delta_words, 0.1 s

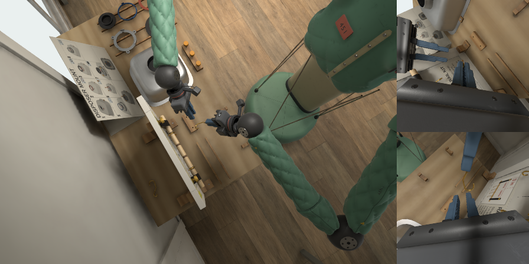R -35 1031 237, 39 80 -46, -15 -44 -88, 17. L 35 1026 202, -64 75 20, 61 64 -47, 3. Base. Camera 1261, -1 99 16, 100 1 0

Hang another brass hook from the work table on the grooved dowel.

R left 5 up 3 away 2 tipaway 0 L left 3 up 10 near 16 tipnear 5 cw 4 tipright 5 close 3
